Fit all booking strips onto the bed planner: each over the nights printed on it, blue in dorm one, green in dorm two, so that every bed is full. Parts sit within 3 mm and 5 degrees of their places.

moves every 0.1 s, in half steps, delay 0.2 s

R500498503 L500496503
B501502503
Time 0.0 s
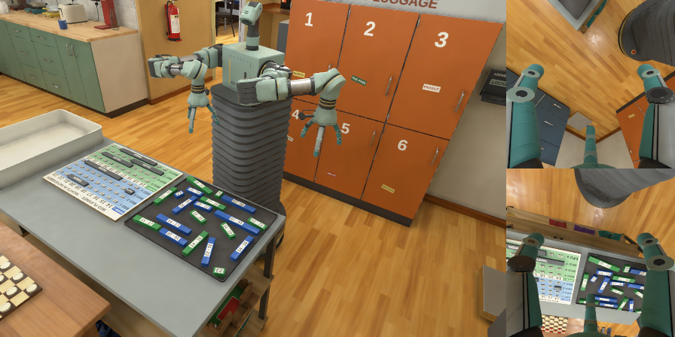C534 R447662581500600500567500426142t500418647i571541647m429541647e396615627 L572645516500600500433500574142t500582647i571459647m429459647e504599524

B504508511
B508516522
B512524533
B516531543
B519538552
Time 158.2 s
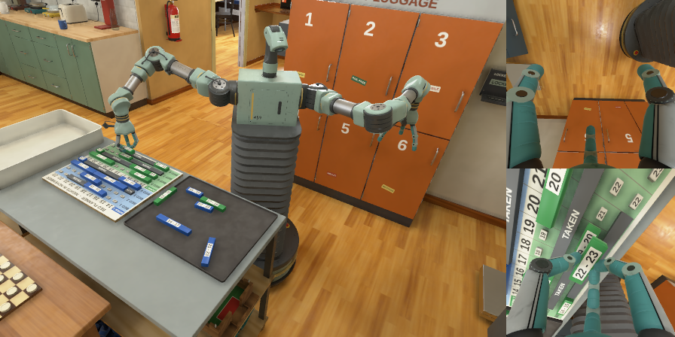C534 R352706593500600500553500585016t500476646i507510641m494510642e392609636 L670660560500600500400500499142t500582647i571459647m429459647e620615514

R411510585
R435514563m509485490
R458516543
R479510521
hold
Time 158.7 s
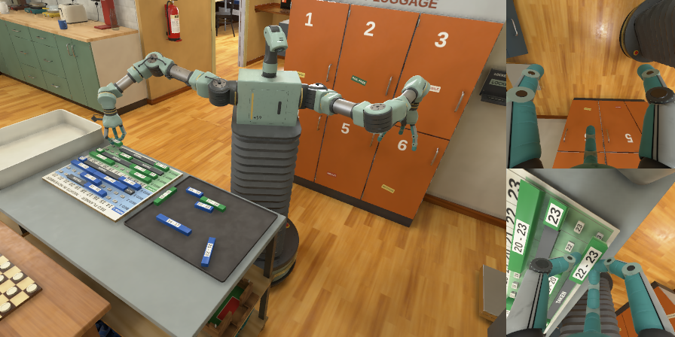C534 R333709610500600500552500586016t500476646i506510641m494510641e390616635 L670660560500600500400500499142t500582647i571459647m429459647e620615514

R500498503
hold
hold
hold
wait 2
R504496501i491485491
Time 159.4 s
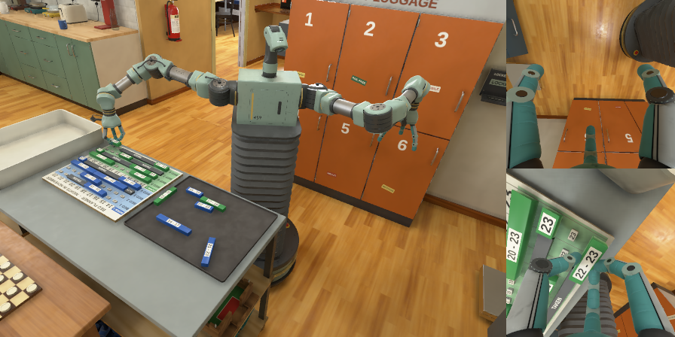C534 R332709611499600500552500586016t500476646i506510641m494510641e389617635 L670660560500600500400500499142t500582647i571459647m429459647e620615514

hold
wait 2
R502510501
R500520500498498499500
R500524500
R499520502m509484491
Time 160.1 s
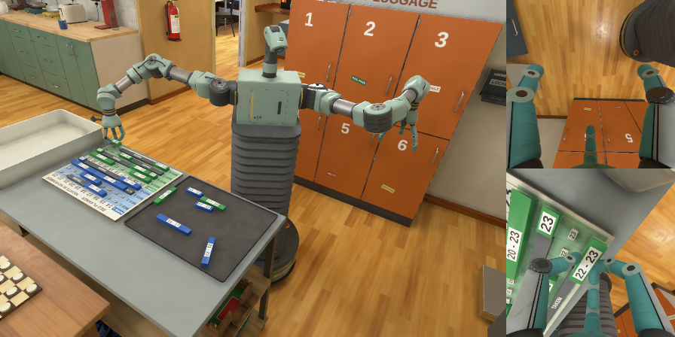C534 R332711611499600500552500586016t500476646i507510641m494510641e389618635 L670660560500600500400500499142t500582647i571459647m429459647e620615514

R500514503
R502508501t500518492i493488493m509491493
R502504501t500506498i498496498m502496498
R502504501t500499500i501500500m499500500
Rt500498500i502501500m498501500
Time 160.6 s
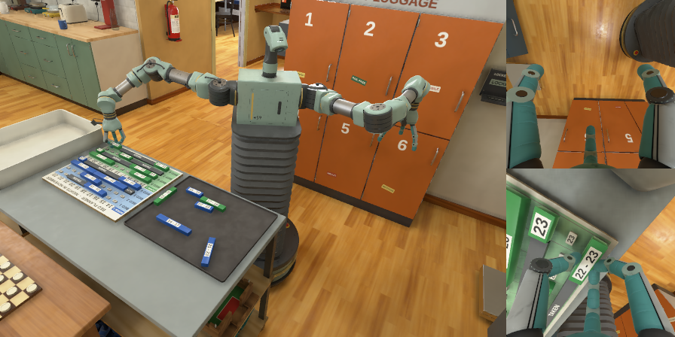C534 R332715611500600500551500586016t500476646i507510641m494510641e388621634 L670660560500600500400500499142t500582647i571459647m429459647e620615514

Rt500497499i503502500m497502500
Rt500497499i504502500m497502500
Rt500497500
R502498501t500499500
Rt500501501i505501502m495501502
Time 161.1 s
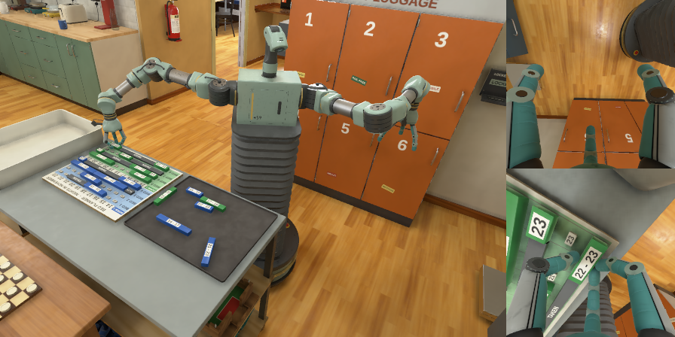C534 R332715611500600500551500586024t500472646i510513641m491513642e388621634 L670660560500600500400500499142t500582647i571459647m429459647e620615514

Rt500502500i506501502m493501502
Rm494501502
R502494501i506500502m494501502
R502490501i506500502m494500502
R502482501i506500502m494500502
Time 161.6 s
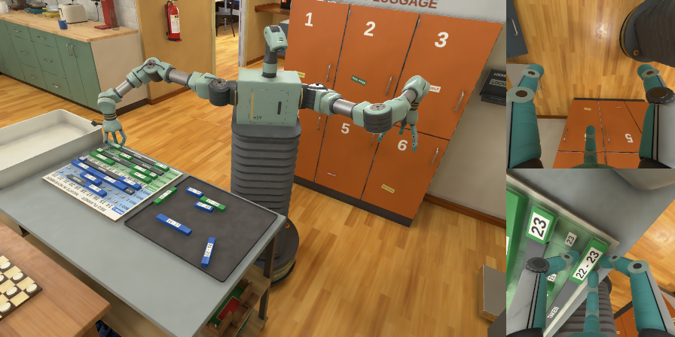C534 R332715611500600500551500586031t500472646i516514643m484514644e388621634 L670660560500600500400500499142t500582647i571459647m429459647e620615514

R500474503i504500502
R504466498499498502500t500497500i505502501m494502501e505486510
R513466488499492502500i505502501
R528468471500480500500
R543474447500464500500
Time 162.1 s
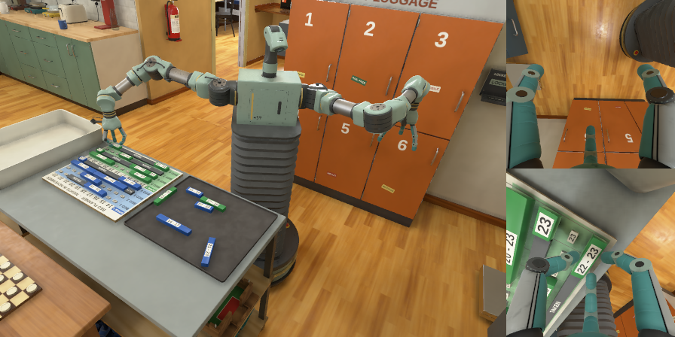C534 R332711610500600499550501586040t500471646i524514646m476514646e390618635 L670660560500600500400500499142t500582647i571459647m429459647e620615514

R558482423500448500500t500499500
R572490404500434500500
R581494393500428500500e493482478
R585496389500426500500e488490471
R585498389498426499500
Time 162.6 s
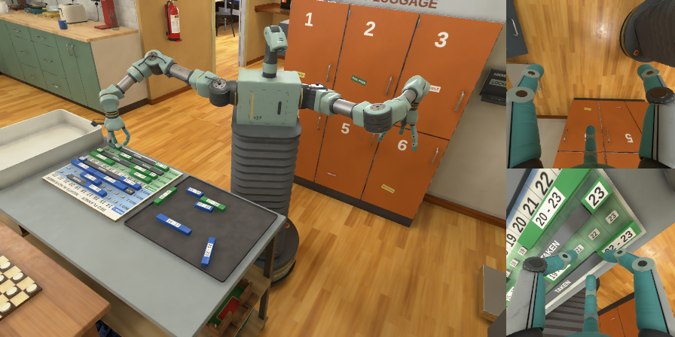C534 R344707594499600500516500599045t500469646i527516646m474516646e390611633 L670660560500600500400500499142t500582647i571459647m429459647e620615514

R585498391498424499500
R585498391498424499500
R584498390500426500500
R585498389500426500500e474520432
R585498389500426500500e473530427
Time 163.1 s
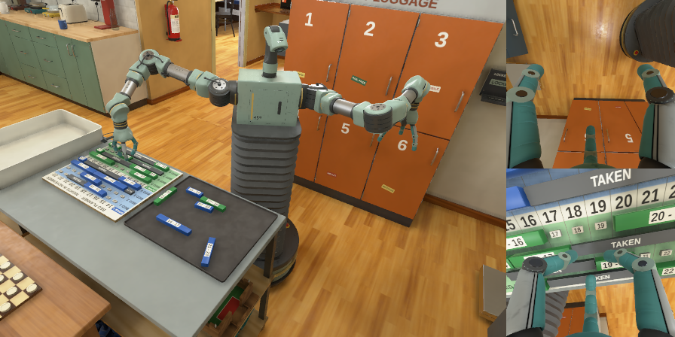C534 R363707568500600499457501590045t500469646i527516646m474516646e385610622 L670660560500600500400500499142t500582647i571459647m429459647e620615514

R585496389498426499500e474538423
R584496390498426499500
R584498390498426499500
R584498390500424500500
R584498390500424500500
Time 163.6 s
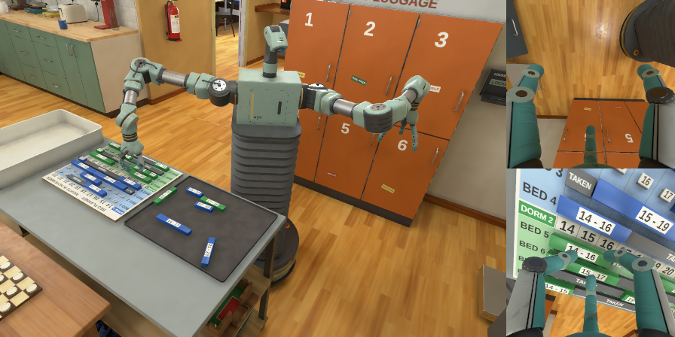C534 R383706542500600499413501550045t500469646i527516646m474516646e380618604 L670660560500600500400500499142t500582647i571459647m429459647e620615514

R584498390500426500500
R584498390500426500500
R584498390498426499500
R584496390498426499500
R584496390497426500500
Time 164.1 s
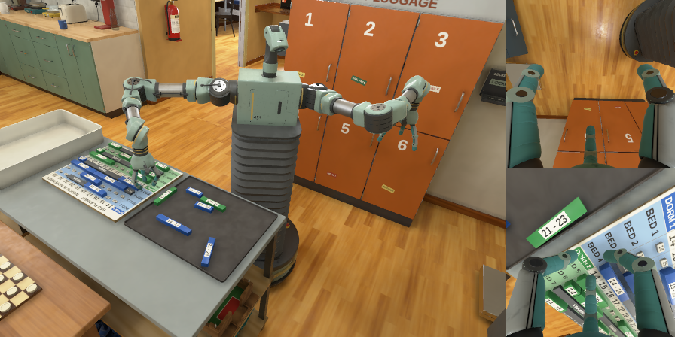C534 R402707516501600500400501492046t500469646i527516646m474516646e380635578 L670660560500600500400500499142t500582647i571459647m429459647e620615514

R585498389499424502500
R585500389499424502500
R581504393500428500500
R572512404500434500500
R558522423500446500500
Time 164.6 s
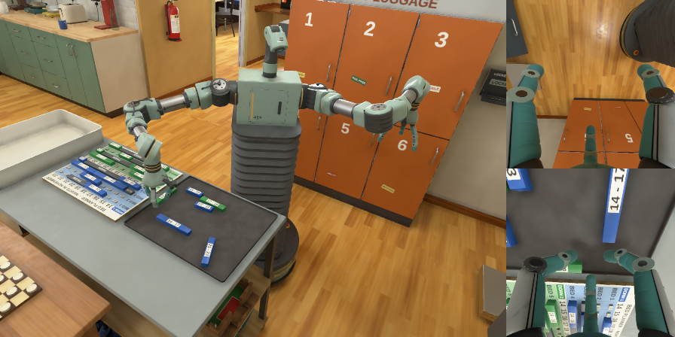C534 R421707489501600500423501437046t500469646i527516646m474516646e391645550 L670660560500600500400500499142t500582647i571459647m429459647e620615514

R543530447497462500500
R526526470497478500500
R510516488
R501504498500496500500
hold
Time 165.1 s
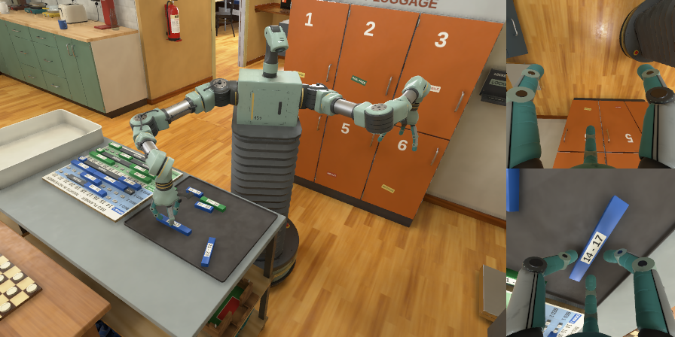C534 R432713475501600501448501415046t500469646i527516646m474516646e400649537 L670660560500600500400500499142t500582647i571459647m429459647e620615514

hold
hold
R500512500497500500500
R500526500t500504500i497498500m503498500
R500530503t500512500i490494500m509494500
R500522503m509494500
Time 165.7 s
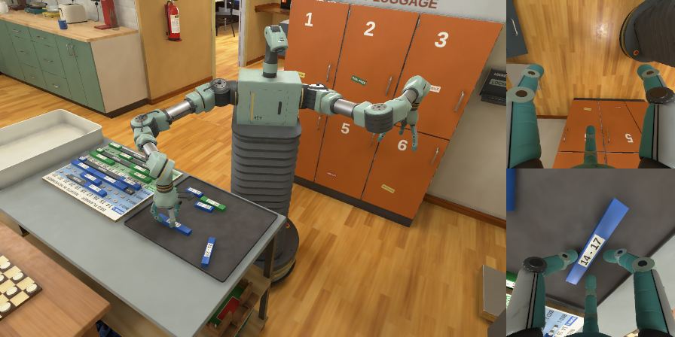C534 R432714474501600500449500414045t500469646i527516646m474516646e400650537 L670660560500600500400500499142t500582647i571459647m429459647e620615514

R500510503t500512500i490494500m510494500
R500504503t500502499i499499499m503497499
Rt500510495i491493495m509493495
Rt500518490i482486488m518487488
Rt500523488i476483484m523483484
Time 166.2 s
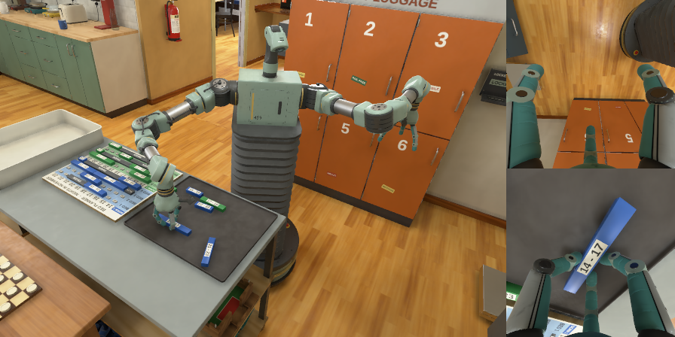C534 R432718474501600500449500414030t500476648i519513647m482513647e400651537 L670660560500600500400500499142t500582647i571459647m429459647e620615514

Ri481484487m518484487
R499492502i489484490m510484491
R499484502i495484493m505484494
R500468503i496483494m504483494
R500456503499502502500
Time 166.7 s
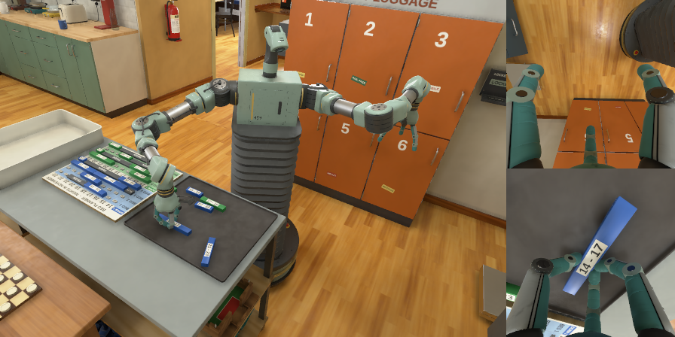C534 R432718474501600500449500414017t500477646i507511642m493511642e400651537 L670660560500600500400500499142t500582647i571459647m429459647e620615514

R495448506499508502500i497482493m503482493
R488448511500516500500
R477456517501530498500t500524488i498482494m502482494
R465466523501546498500
R454480532500560500500i499482495m501482495
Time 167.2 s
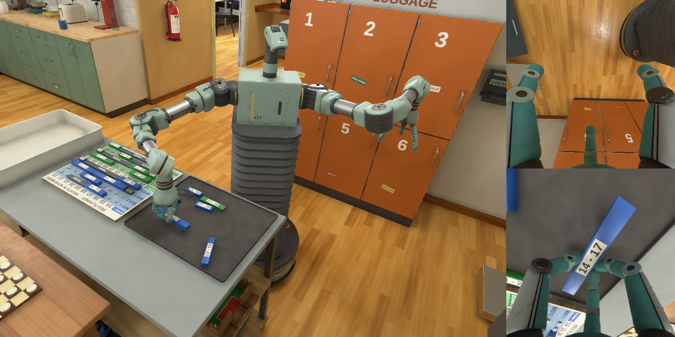C534 R431709475500600499444500417016t500476647i507510642m493510642e398646539 L670660560500600500400500499142t500582647i571459647m429459647e620615514

R447490537500568500500
R443496538500574500500t500525487i500481495m499482495
R443496538500576500500
R443496538500576500500i501481495m498481495
R443498538500574500500
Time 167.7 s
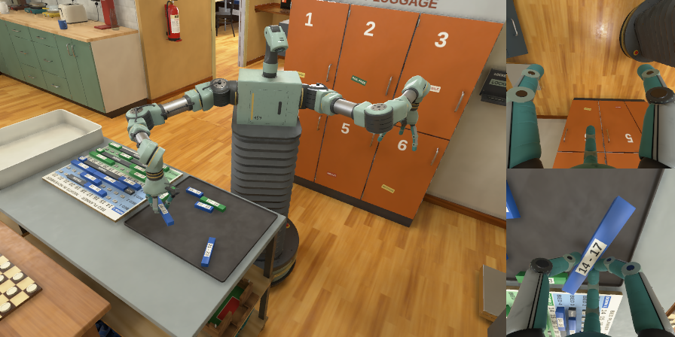C534 R420705483500600500410500455017t500476647i508509643m492510642e391645549 L670660560500600500400500499142t500582647i571459647m429459647e620615514

R445498537500574500500
R446498538500574500500t500524489i487488489m513488490
R446498538500576500500
R443498538500576500500
R443496538502576501500
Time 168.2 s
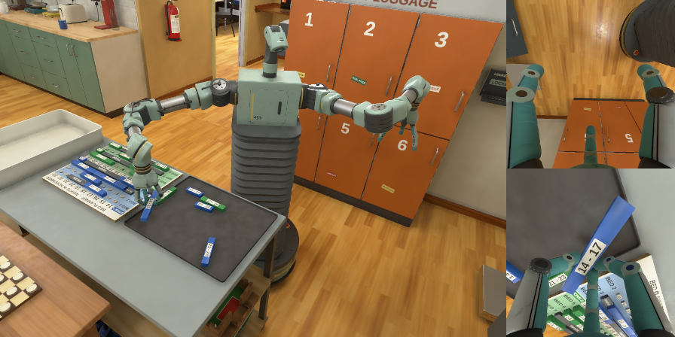C534 R407705491500600500401500514016t500475647i507510642m493510642e386644560 L670660560500600500400500499142t500582647i571459647m429459647e620615514

R443496538500574500500
R445496540500574500500
R445498540500574500500
R443496538500576500500
R443498538500576500500
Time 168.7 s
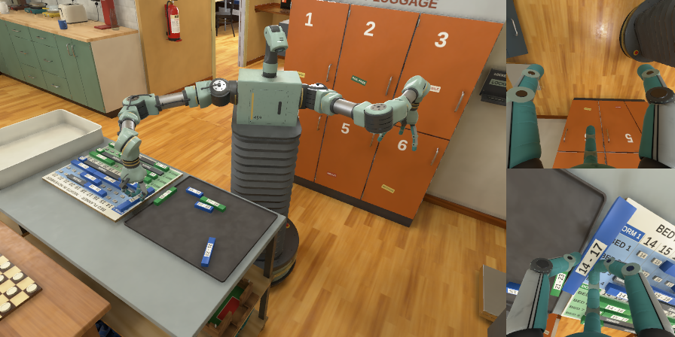C534 R393705500500600500427500568016t500476647i506510642m493510642e382640570 L670660560500600500400500499142t500582647i571459647m429459647e620615514

R445496537500576500500
R446498538500574500500
R446496538500574500500
R445496540500574500500
R445498540500576500500
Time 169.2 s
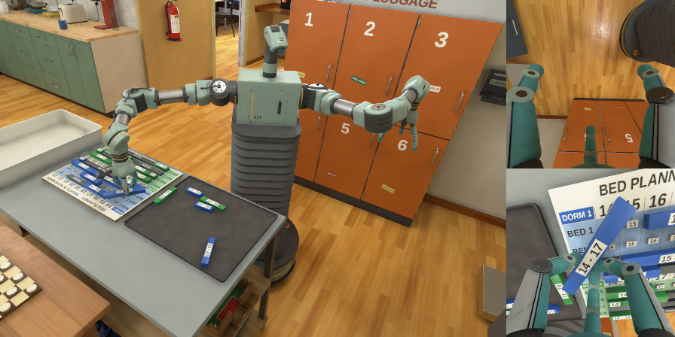C534 R380705508500600500478500598016t500476647i506510642m493510642e380635579 L670660560500600500400500499142t500582647i571459647m429459647e620615514

R446502538502574501500
R449506535502568501500
R457510532500560500500
R468514522499544502500
R480516517499530502500
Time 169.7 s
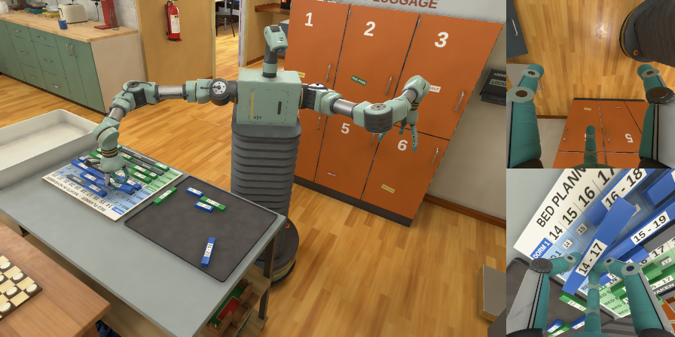C534 R368706516500600501535499594016t500476647i506510642m493510642e379631584 L670660560500600500400500499142t500582647i571459647m429459647e620615514

R492510509
R498502506500506500500
hold
hold
R502508501500498503500
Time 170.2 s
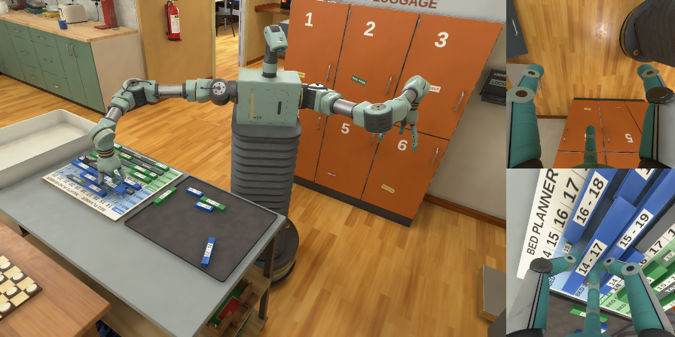C534 R364709519500600500552500586016t500476647i506510642m493510642e379630585 L670660560500600500400500499142t500582647i571459647m429459647e620615514

R502520501
R503522503500498503500
R503516503
R502508501
R502504501i489487490m512489490
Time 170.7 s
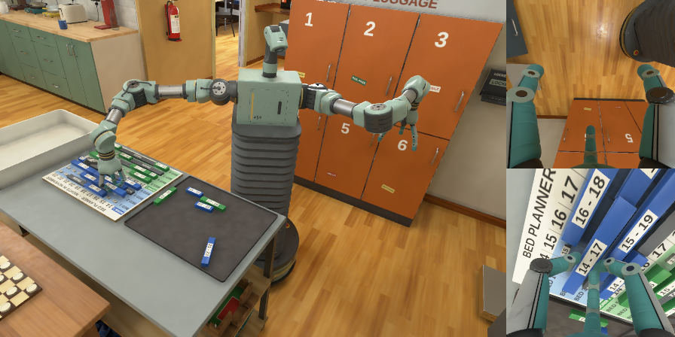C534 R364713519499600500551500586016t500476647i506510642m493510642e379632584 L670660560500600500400500499142t500582647i571459647m429459647e620615514

R502500501t500517493i495491495m506493495
R500500500t500505497i507498501m493498501
Rt500497500i516503505m484502505
Rt500496500i518503505m482503505
R502496501t500496500i517505504m483505504
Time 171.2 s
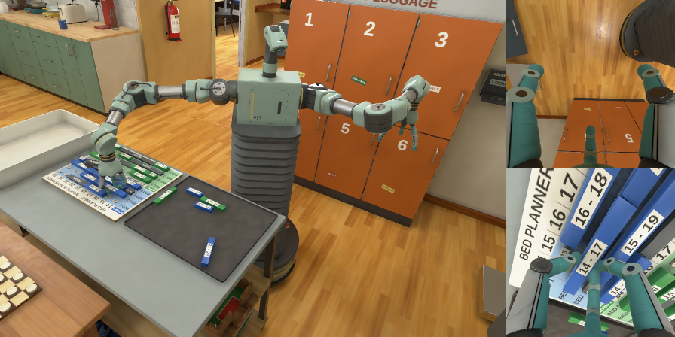C534 R364714518499600500551500586019t500476646i508511642m492511642e379632584 L670660560500600500400500499142t500582647i571459647m429459647e620615514

Ri513503502m487503502
Rt500499500i509502501
Rt500501500m494502501
hold
Ri501502501m503500500
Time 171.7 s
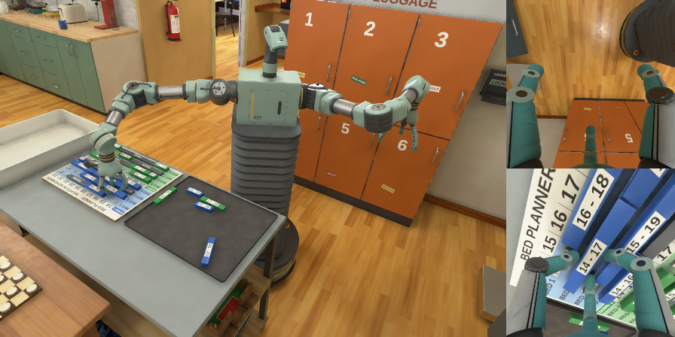C534 R364714518499600500551500586045t500471646i528514647m471514647e379632583 L670660560500600500400500499142t500582647i571459647m429459647e620615514

R500496503i500502500m505499499
R500490503i499502500m506499499
R500482503i498502500m506499499
R502472504i497502500
R507468498500496500500t500496500i500502500m499502500
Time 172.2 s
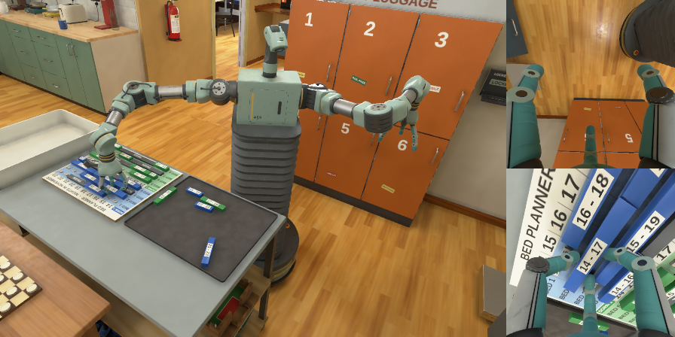C534 R364713518499600501551500586042t500473646i528515647m475514647e379632584 L670660560500600500400500499142t500582647i571459647m429459647e620615514

R518468489500492500500i500501500m497502500
R538474474500480500500t500497500
R566480457500466500500i500499500m498501500
R592486439500452500500
R615490425500442500500
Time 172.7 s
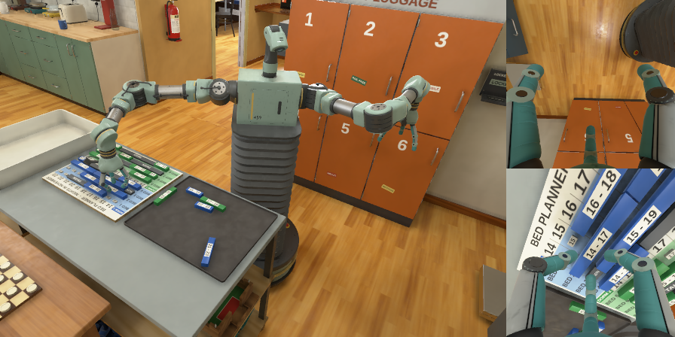C534 R370707514499600500541500591046t500469646i527516647m474516646e379633582 L670660560500600500400500499142t500582647i571459647m429459647e620615514

R626494415500436500500
R631496412500432500500
R630498414501432498500
R630496414500432500500
R630496414500432500500
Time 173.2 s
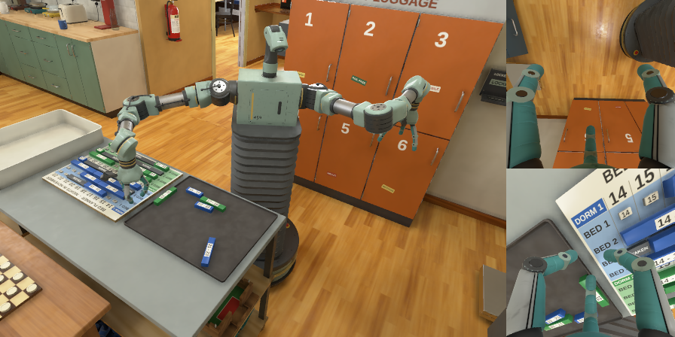C534 R397707495499600500491500600046t500469646i527515647m474516646e384645564 L670660560500600500400500499142t500582647i571459647m429459647e620615514

R630496414500432500500
R630498414500432500500
R631498412498432499500
R630496414498432499500
R630496414498432499500
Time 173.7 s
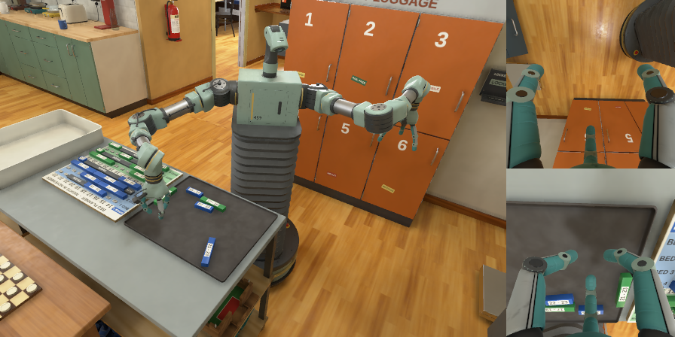C534 R427707474499600500440499580046t500469646i527515647m474516646e399650538 L670660560500600500400500499142t500582647i571459647m429459647e620615514

R630498414500432500500
R630500414500432500500
R624504417498434499500
R612512425498440499500
R591522441498450499500
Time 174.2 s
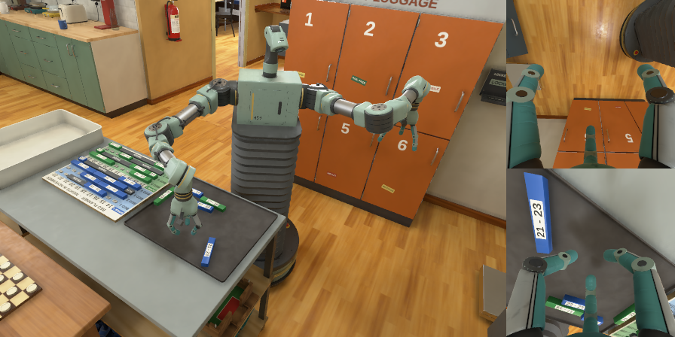C534 R457707453499600500407499538046t500469646i527515647m474516646e424647515 L670660560500600500400500499142t500582647i571459647m429459647e620615514

R562530458498466499500
R535528477497480500500
R515516492
R503504500
hold
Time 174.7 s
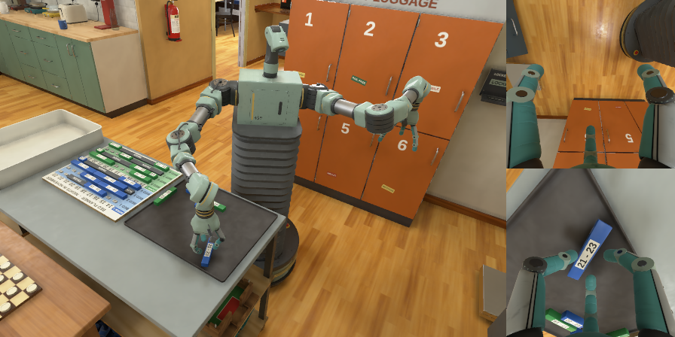C534 R472713443499600500401499512046t500469646i527515647m474516646e442648508 L670660560500600500400500499142t500582647i571459647m429459647e620614514

hold
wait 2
R497498503
R495498503
hold
hold
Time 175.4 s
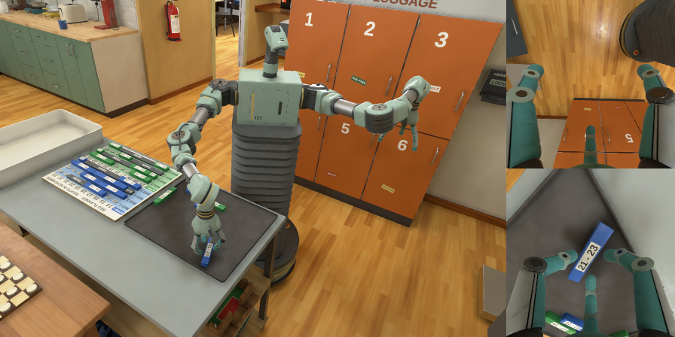C534 R472713443499600499401500512046t500469646i527515647m474516646e442648508 L670660560500600500400500499142t500582647i571459647m429459647e620614514

hold
R499512504501498498500
R499524504t500504500i496498500m503498500
R500528503501498498500t500512500i489494500m510494500
R500520503i489494500m510494500
R500510503t500512500i488494499m510494500
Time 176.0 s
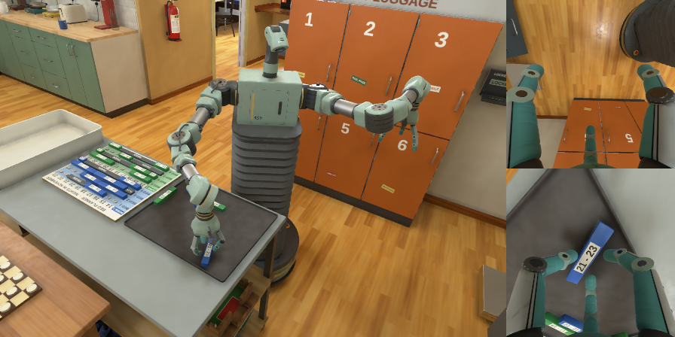C534 R471716443500600500401500511042t500471646i526514647m475515647e443650508 L670660560500600500400500499142t500582647i571459647m429459647e620615514

Rt500504498i495496497m504496498
Rt500512494i487489492m512490492
Rt500520489i479483485m521484485
Rt500523488i478483484m522483484
Ri484484488m515484489
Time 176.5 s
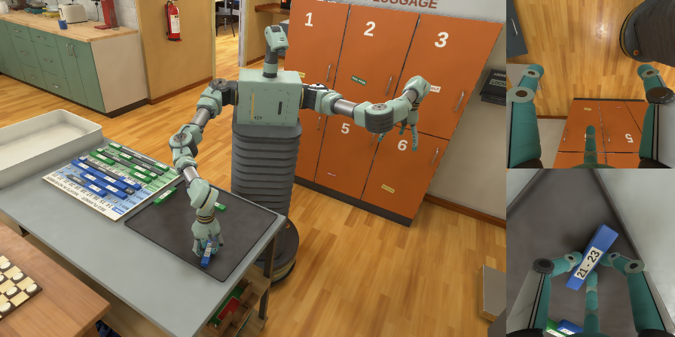C534 R472718443500600500401500511025t500477647i515512646m485512645e443651508 L670660560500600500400500499142t500582647i571459647m429459647e620615514

R496492505t500522489i492483492m506484494
R496482505i487485489m511486491
R497466503
R499452502
R499432502e498468493
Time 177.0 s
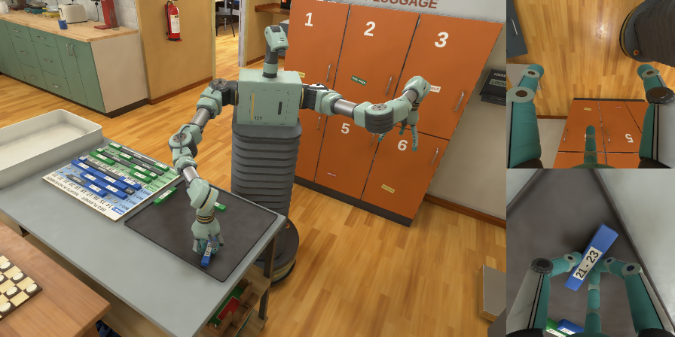C534 R471717443500600500401500511016t500477647i506511642m493511642e442650508 L670660560500600500400500499142t500582647i571459647m429459647e620615514

R499424504e498468493
R499440504e500472494
Re507488495
R497492503
hold
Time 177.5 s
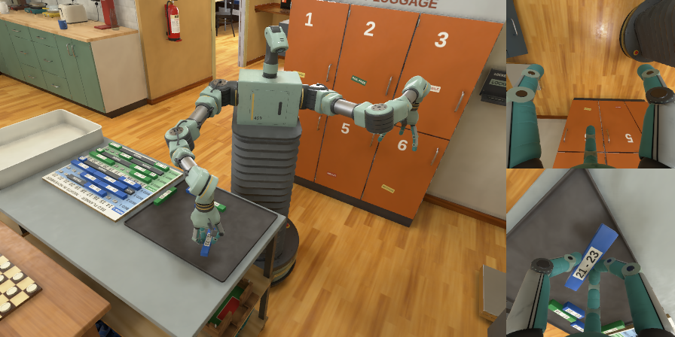C534 R472704443500600500401500511016t500477647i506511642m493511642e440643507 L670660560500600500400500499142t500582647i571459647m429459647e620614514

hold
hold
B498494497
B493483492
B488471485
